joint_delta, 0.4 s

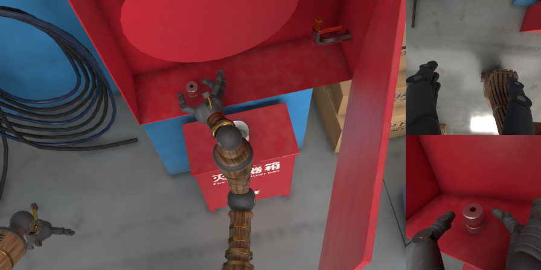R joints 73 14 96 -147 94 -92, 720 -246 463, 91 33 -26, 34 -94 0, 71, tips 0 -45 145, 23 102 129, 0 44 147, -23 103 129. L joints -10 141 121 -48 57 -68, 435 370 137, 0 0 -100, 0 -100 0, 126, tips 0 76 145, 23 -74 147, 0 -74 147, -23 -74 147. Torso joints 425. Camera -59 -301 1929, 39 3 -92, -18 -98 -11

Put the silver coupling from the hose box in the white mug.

R500497496495496498492t500504500i500500500m500495500r500501500
